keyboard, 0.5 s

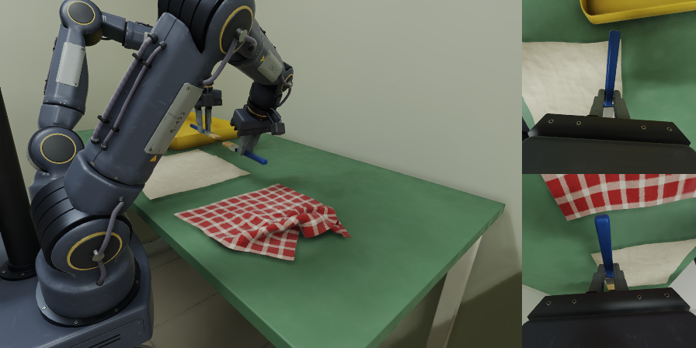R -34 240 803, -27 88 40, -82 0 -57, 15. L -177 237 1014, 0 100 0, 83 0 56, 16. Base. Camera 340, 1 36 93, 100 -3 0

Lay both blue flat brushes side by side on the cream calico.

R> a2 r1 w1 x14 L> a2 f1 w1 x16 B -89 86 3.4
